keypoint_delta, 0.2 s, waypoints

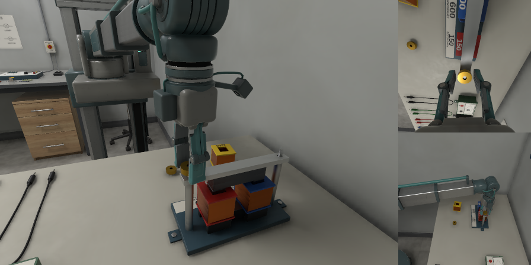R -12 194 285, 0 100 0, 51 0 -86, 39. Camera 349, 1 42 91, 100 -2 0

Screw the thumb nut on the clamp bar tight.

R500499500512500458488500542
